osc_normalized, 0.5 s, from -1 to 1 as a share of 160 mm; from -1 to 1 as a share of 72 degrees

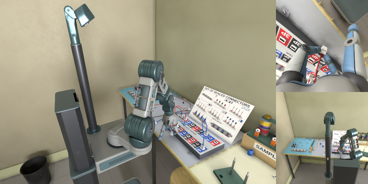R 433 -20 55, 23 -1 -97, 5 100 0, 17, tips 0 -17 157, 107 0 151, 0 19 157, -99 0 155. Base. Camera -129 -678 731, 39 83 -40, 89 -45 -5

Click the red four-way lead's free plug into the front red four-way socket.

[0.272, -0.012, 0.172, -0.013, -0.215, 0.001, 0.98, 0.000, 0.000, 0.000, 0.008, 0.000, -0.006, 0.000, 0.000, 0.000, 0.000, 0.000, 0.000, 0.000, 0.000, 0.000]
